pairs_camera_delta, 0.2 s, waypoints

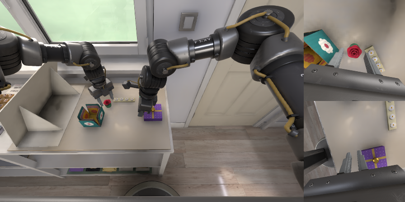R -52 50 572, -27 62 74, 0 -77 64, 18. L -256 -3 710, 0 64 77, 70 -55 46, 58. Base. Head 0 50. Camera 601, 0 -64 -77

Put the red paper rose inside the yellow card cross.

R: position x=+0 y=+0 z=+0 | L: position x=+0 y=+6 z=+5 rotation rx=+0.1 ry=+0.0 rz=+0.0 | head pan=-0.1 tilt=+0.0
